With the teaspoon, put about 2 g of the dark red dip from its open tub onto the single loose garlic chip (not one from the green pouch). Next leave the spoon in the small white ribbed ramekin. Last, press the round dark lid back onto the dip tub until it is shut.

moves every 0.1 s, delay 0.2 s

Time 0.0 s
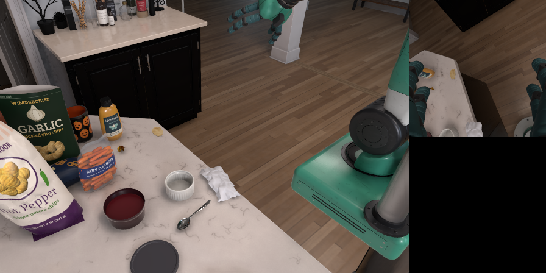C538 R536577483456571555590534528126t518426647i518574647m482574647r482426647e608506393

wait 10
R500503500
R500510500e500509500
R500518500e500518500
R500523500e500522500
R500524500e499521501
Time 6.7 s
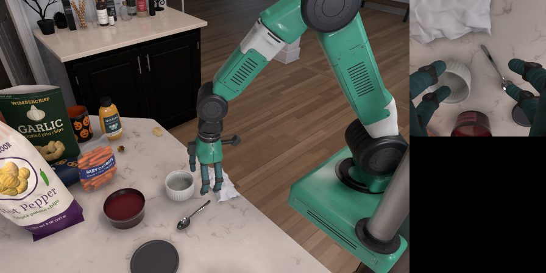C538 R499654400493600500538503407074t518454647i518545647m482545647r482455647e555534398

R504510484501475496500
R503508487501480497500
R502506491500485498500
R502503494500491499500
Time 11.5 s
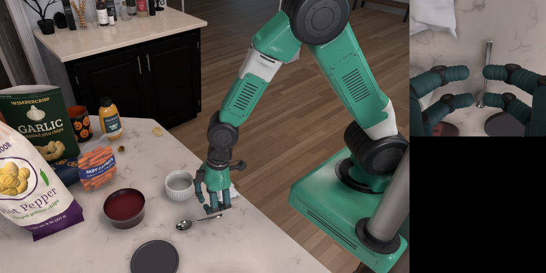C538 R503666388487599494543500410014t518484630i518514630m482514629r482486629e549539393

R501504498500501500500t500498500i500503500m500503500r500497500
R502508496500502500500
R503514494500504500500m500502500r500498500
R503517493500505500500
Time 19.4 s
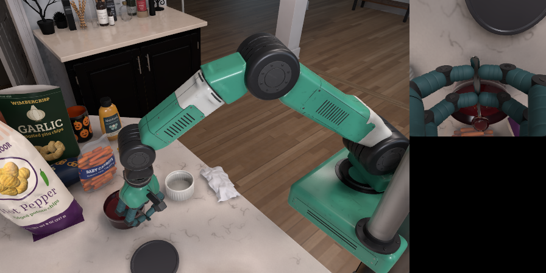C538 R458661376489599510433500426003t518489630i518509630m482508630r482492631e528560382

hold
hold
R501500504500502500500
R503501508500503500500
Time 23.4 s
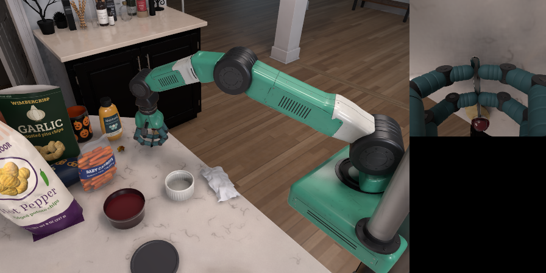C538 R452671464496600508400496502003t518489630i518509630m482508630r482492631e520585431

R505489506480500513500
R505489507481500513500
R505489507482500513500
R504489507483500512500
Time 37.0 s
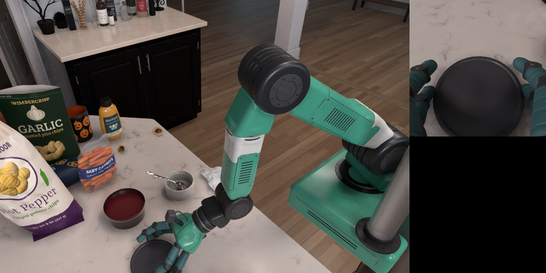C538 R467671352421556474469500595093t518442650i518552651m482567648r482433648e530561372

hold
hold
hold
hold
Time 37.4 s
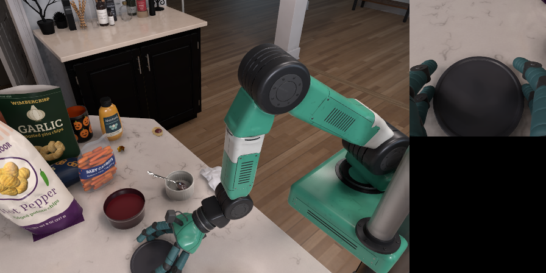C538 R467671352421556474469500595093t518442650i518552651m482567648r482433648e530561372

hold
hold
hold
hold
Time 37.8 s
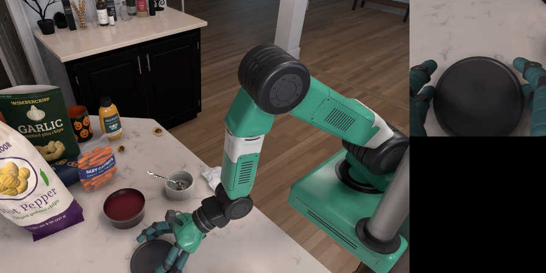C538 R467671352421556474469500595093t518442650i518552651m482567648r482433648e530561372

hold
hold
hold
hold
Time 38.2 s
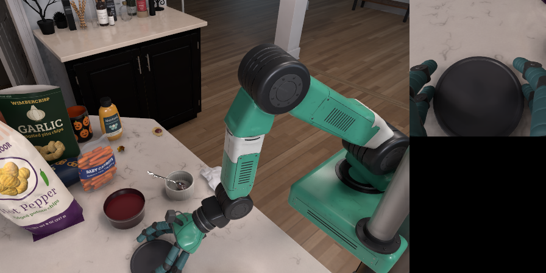C538 R467671352421556474469500595093t518442650i518552651m482567648r482433648e530561372

hold
hold
hold
hold
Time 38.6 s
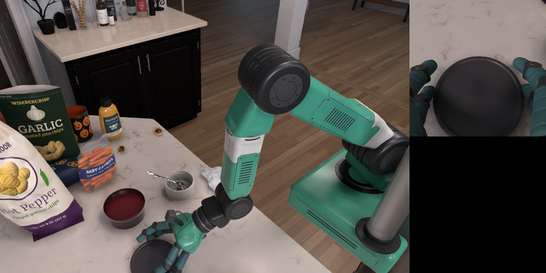C538 R467671352421556474469500595093t518442650i518552651m482567648r482433648e530561372

hold
hold
hold
hold
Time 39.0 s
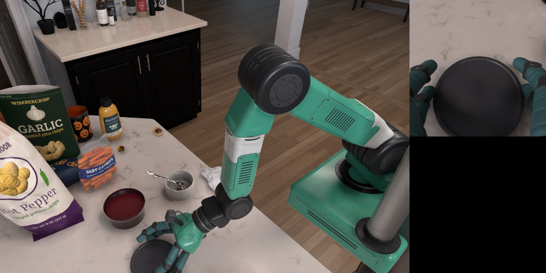C538 R467671352421556474469500595093t518442650i518552651m482567648r482433648e530561372

hold
hold
hold
hold
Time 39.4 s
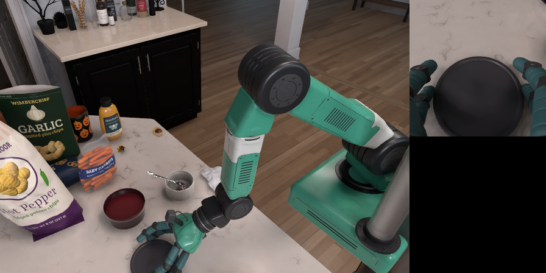C538 R467671352421556474469500595093t518442650i518552651m482567648r482433648e530561372

hold
hold
hold
hold
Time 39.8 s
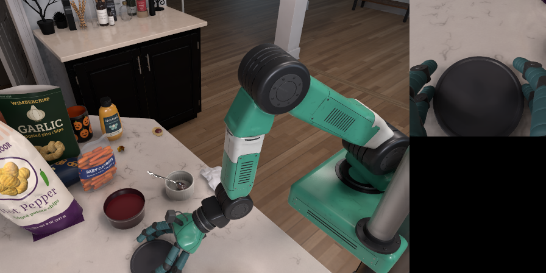C538 R467671352421556474469500595093t518442650i518552651m482567648r482433648e530561372

R500500500
R500497501
R499488504500501500500
R498479508500502500500
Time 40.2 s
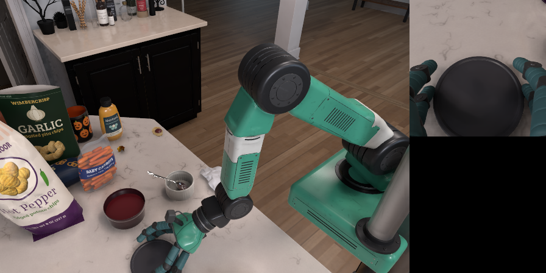C538 R467671352421556474469500595093t518442650i518552651m482566648r482434648e530561372

R497471514500503500500
R495467519500504500500
R494469525500505500500
R492474532500506500500
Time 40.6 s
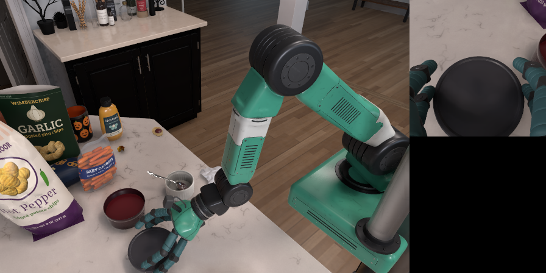C538 R466661356420556477472500596093t518442650i518552651m482566648r482434648e535554375

R489482539500508500500
R487490544500510500500
R487494546501510500500
R488496544501509500500
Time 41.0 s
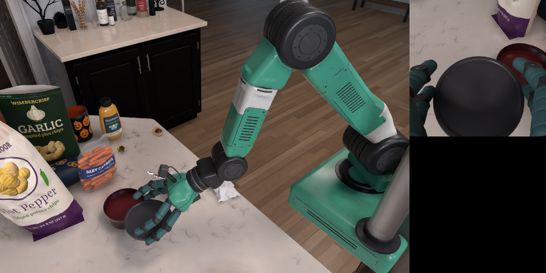C538 R462651371419556485483500598093t518442650i518552651m482566648r482434648e541546384

R492497533500507500500
R495498521500505500500
R497499510
hold
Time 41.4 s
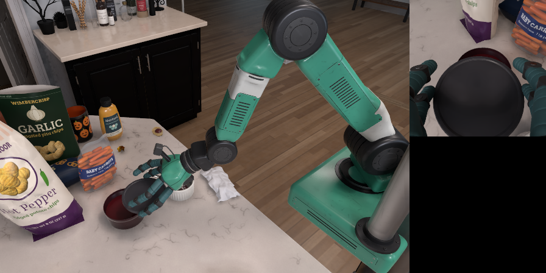C538 R457649388417556495494500600093t518442650i518552651m482566648r482434648e541545392

hold
hold
hold
hold
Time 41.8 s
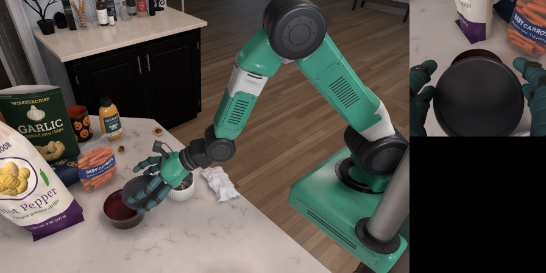C538 R457649390417556496496500600093t518442650i518552651m482566648r482434648e541545393

R494501499500500499500
R487503499500500497500
R479505499500500495500
R473507499500500493500
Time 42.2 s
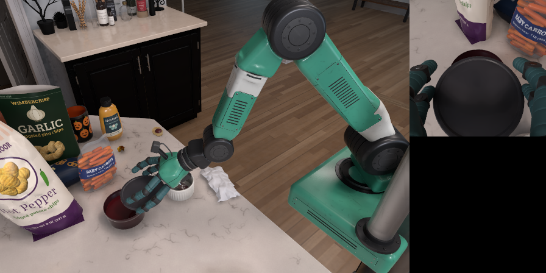C538 R455649390418557496495500600093t518442650i518552651m482566648r482434648e540545393

R471507498500500492500
R474507498501500493500
R481508498501500495500
R489510499500500497500
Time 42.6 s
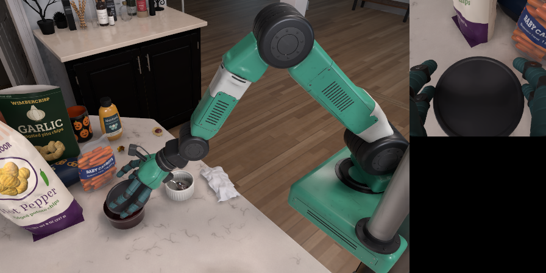C538 R444653389425565497496500600093t518442650i518552651m482566648r482434648e536549393

R495510500
R499509500
R502505500
R505503500
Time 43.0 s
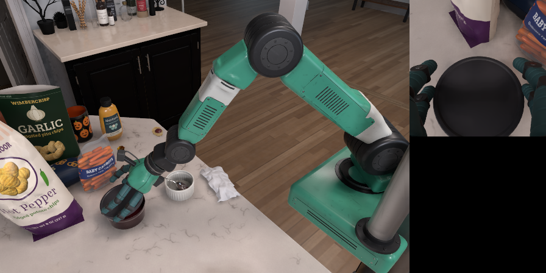C538 R440657389427569497495500600093t518442650i518552651m482566648r482434648e532554393

R505502500500500502500
R505503500500500504500
R504505500500500507500
R504506500499500509500
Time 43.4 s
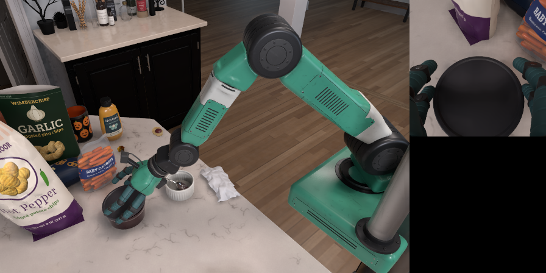C538 R441658389426567497495500600093t518442650i518552651m482566648r482434648e532554393

R503505500499500508500
R502503501500500506500
R502502500
R501502500500500501500
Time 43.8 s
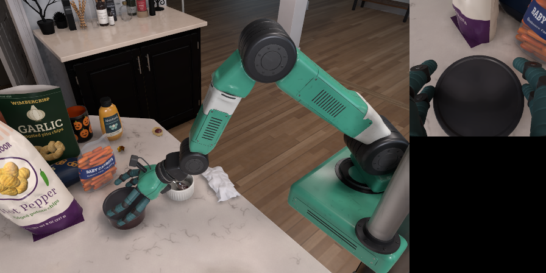C538 R442660389418558496495500600093t518442650i518552651m482566648r482434648e530557393

hold
hold
Rt500499500
Rt500496500i500505500m500491503r500510503
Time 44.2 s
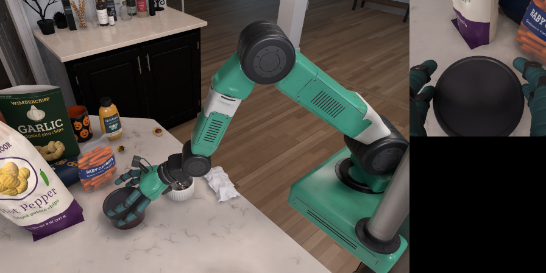C538 R443660389417556496495500600093t518442650i518552651m482566648r482434648e529558393

Rt500489499i500515498m500500501r500500501
Rt500485497i500521496m500507499r500493499
Rt500488497m500507498r500492498
Rt500493498i500510497m500506498
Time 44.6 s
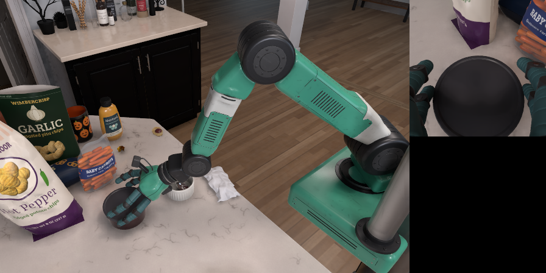C538 R443660389417556496495500600110t518435649i518560650m482568648r482432648e529558393

Rm500503499r500497499
Rm500501500
Rt500501500
Rr500501500
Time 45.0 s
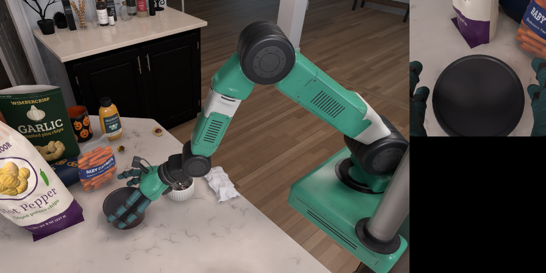C538 R443660389417556496495500600126t518425647i518574647m482575646r482426646e529558392

R500496501
R499492501
R499491501
R500491500
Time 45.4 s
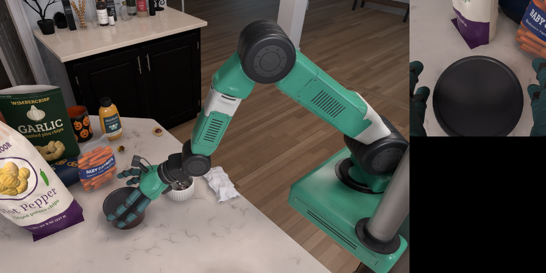C538 R443659389417556496495500600126t518426647i518574647m482575646r482426647e529557393

R500494500
hold
hold
Rt500505500i500494500m500494500r500506500
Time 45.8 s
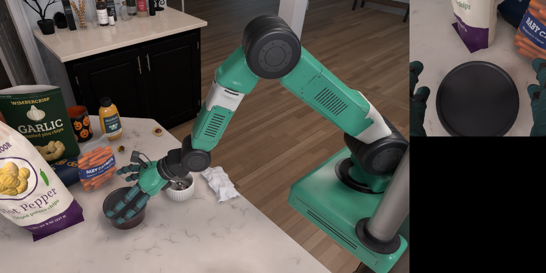C538 R443656389417556496495500600126t518426647i518574647m482574646r482426647e531555393

Rt500512500i500488500m500488500r500512500
Rt500512500m500488500r500512500
Rt500510500i500490499m500489500r500511500
Rt500506500i500490500m500489500r500511500
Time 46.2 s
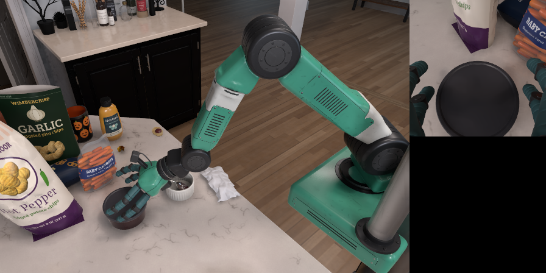C538 R443656389417556496495500600114t518434647i518565647m482566647r482435647e531555393

Rt500505500i500491500m500495500r500504500
Rt500505500i500496500m500496500r500504500
Rt500501500
Rt500505501i500485500m500483500r500517500
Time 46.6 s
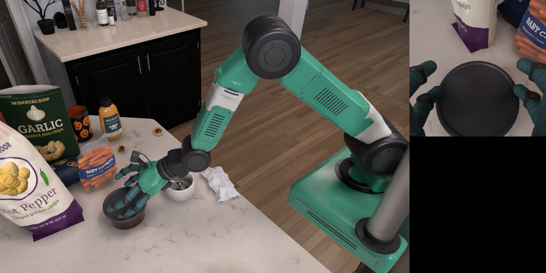C538 R442656389417556496495500600094t518443647i518554647m482555647r482445647e531555393

Rt500501500i500498500m500497500r500502500
Rt500505500i500493500m500493500r500507500
Rt500501499i500506499m500506499r500493499
hold
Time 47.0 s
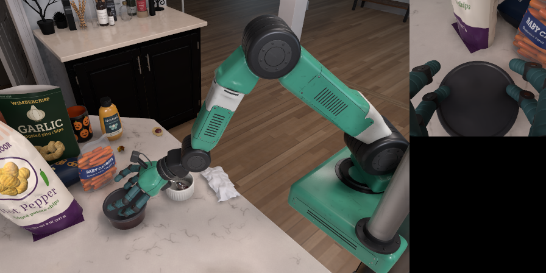C538 R442656389417556496495500600084t518447647i518547647m482547647r482453647e531555393

Rm500505500r500495500
hold
Ri500501500
R500501500
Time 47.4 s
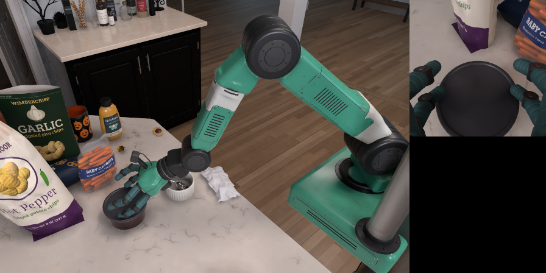C538 R442656389417556496495500600087t518448647i518551646m482552646r482448647e531555393

R500503500
R500505500
R500505500
R500507500
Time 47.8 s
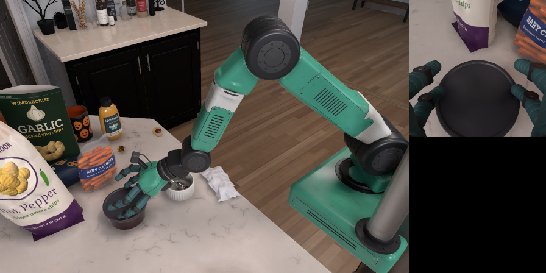C538 R443657389417556496495500600087t518448647i518552646m482552647r482448647e531555393

R500510500
R500512500m500499500
R500513500
R500513500
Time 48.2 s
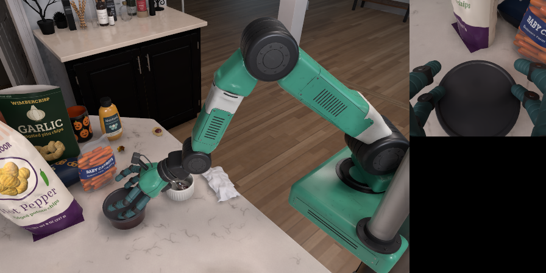C538 R442658389417555496495500600087t518448647i518552646m482553647r482448647e530556393

hold
hold
R500510500t500488500i500512500m500511500r500488500
R500506500t500480501i500522500m500524500r500475499
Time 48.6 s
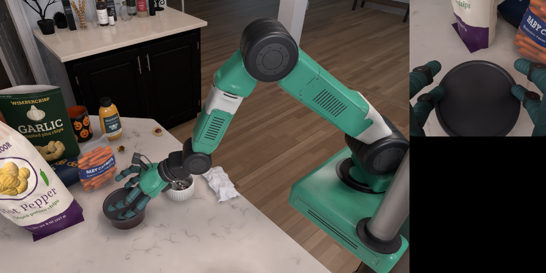C538 R442658389416555496495500600087t518448647i518552646m482553646r482448646e530557393

R501499500i500520500m500528498r500470497
R501490500t500490500m500524496r500471494
R504477499t500495499m500504499r500492498
R510472500m500495502r500505502
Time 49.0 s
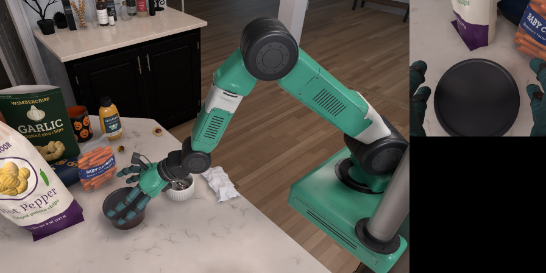C538 R443657389418556496495500600126t518429647i518573646m482577646r482423645e530556393

R515469501t500499499r500509503
R518469501m500496501r500507502
R519470501r500503501
R518473501
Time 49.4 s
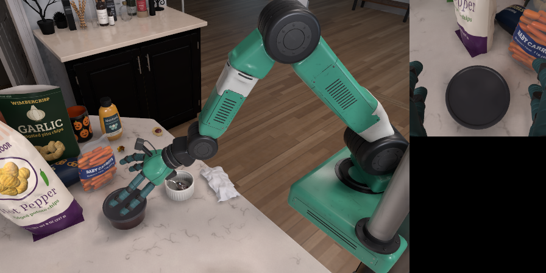C538 R448645389417556496495500600126t518426646i518574646m482575647r482424646e539547393

R513480501
R508488500
R504495500
R501498500
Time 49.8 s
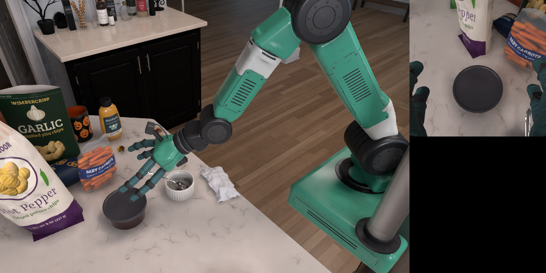C538 R454634390417556496495500600126t518426646i518574646m482574647r482426647e550538394

hold
hold
hold
hold
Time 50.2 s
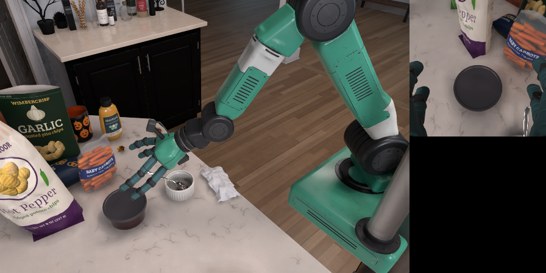C538 R455633390417556496495500600126t518426646i518574646m482574647r482426647e551537394

hold
hold
hold
hold
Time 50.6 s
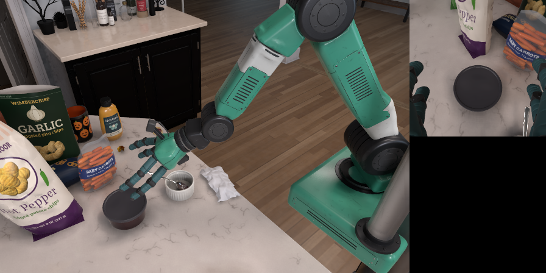C538 R455633390417556496495500600126t518426646i518574646m482574647r482426647e551537394

hold
hold
hold
hold
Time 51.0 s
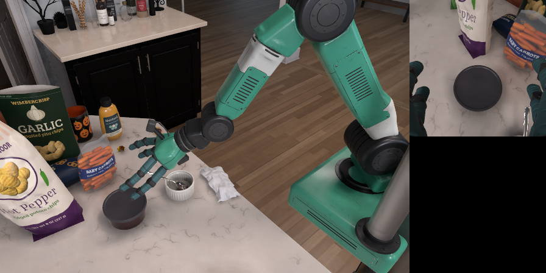C538 R455634390417556496495500600126t518426646i518574646m482574647r482426647e551537394

hold
hold
hold
hold
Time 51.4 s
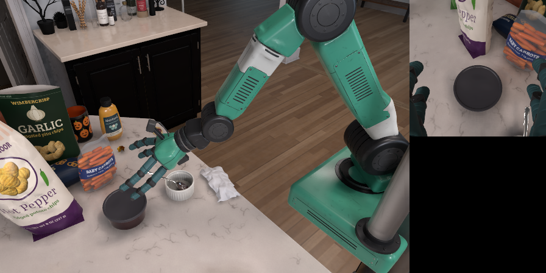C538 R455634390417556496495500600126t518426646i518574646m482574647r482426647e551537394

done
